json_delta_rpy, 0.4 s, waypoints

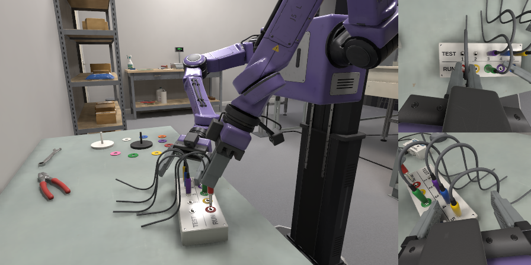R 545 143 56, 63 64 -44, 73 -68 6, 93. L 520 288 110, 40 -15 -90, -36 -93 0, 12. Camera 699 718 344, -33 -90 -28, -94 35 -1

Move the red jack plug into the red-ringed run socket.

{"right": {"position": {"x": 1.4, "y": -0.9, "z": -16.8}, "rotation": {"roll": -3.5, "pitch": -0.5, "yaw": -0.5}, "grip": 1.00}, "left": {"position": {"x": 2.6, "y": 1.3, "z": -37.7}, "rotation": {"roll": -0.1, "pitch": 0.7, "yaw": 0.6}, "grip": 0.00}}
